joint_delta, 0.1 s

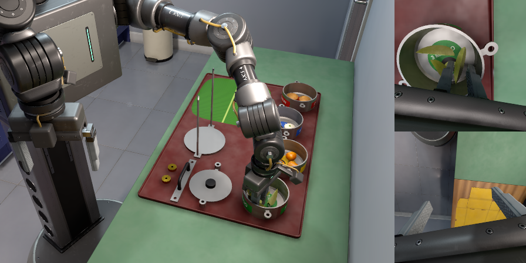R joints 147 30 -125 117 -66 41 -139, 441 -241 361, 0 0 -100, 76 65 0, 110. L joints 94 6 -125 56 -63 21 -39, 647 166 40, 0 1 -100, -5 -100 -1, 24. Torso joints 739. Base. Camera 950 -485 867, -48 60 -64, 78 63 1

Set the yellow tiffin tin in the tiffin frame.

R500500500500500500501500 L539518537528450502576497 B500500500
